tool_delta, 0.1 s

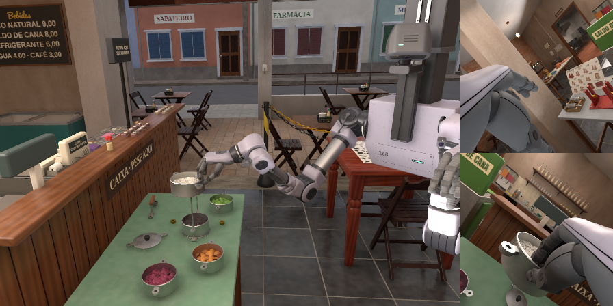R -110 468 1108, -48 88 0, -88 -48 0, 0, tips 15 40 124, 21 54 125, 5 52 124, -11 55 122, -29 50 110. L 420 303 599, -41 82 -40, 62 57 54, 96, tips 15 12 123, 26 -105 124, 5 -106 125, -16 -106 122, -40 -102 103. Base. Camera 1601, -1 31 95, 100 3 0

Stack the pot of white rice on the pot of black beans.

R490502500499498503501t503531484i498480491m500493495r501493497 L500500500500500500500 B500500500
